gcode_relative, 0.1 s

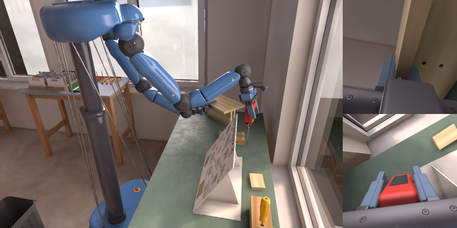R 588 -467 1054, 18 -28 -94, -84 -54 -1, 46. L 645 -39 933, 100 9 0, 0 0 -100, 19. Base. Camera -235 -1308 1648, 36 81 -46, 90 -43 -6

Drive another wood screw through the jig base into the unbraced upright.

T1 G91 G1 X2.5 Y24.4 Z-0.2 A-0.1 B0.0 C4.2 S36.4
T2 G91 G1 X0.0 Y0.0 Z0.0 A0.0 B0.0 C0.0 S0.0
